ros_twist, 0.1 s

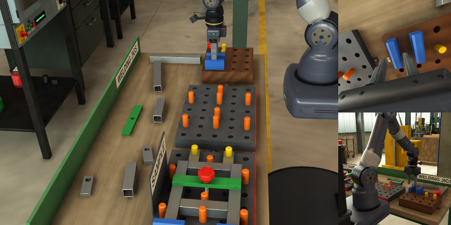R 439 -101 121, 0 0 -100, -1 -100 0, 40. Base. Camera 315 1428 842, 17 -82 -54, -98 -17 -6

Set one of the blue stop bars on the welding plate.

twist: {linear: {x: 0.000, y: 0.000, z: 0.000}, angular: {x: 0.00, y: 0.00, z: 0.00}}
gripper: {position: 0.040}
cmd_vel: {linear: {x: 0.000, y: 0.000}, angular: {z: 0.00}}
